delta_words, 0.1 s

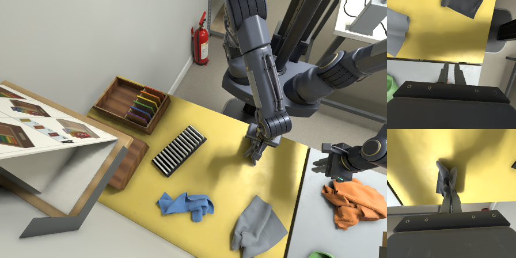R 227 697 262, 6 99 15, -92 0 38, 3. L 418 669 149, -16 98 8, 44 0 90, 14. Base. Camera 801, -4 91 42, 100 4 0

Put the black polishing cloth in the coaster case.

R left 1 up 14 tipaway 2 tipright 1 open 1 L right 0 B500500500
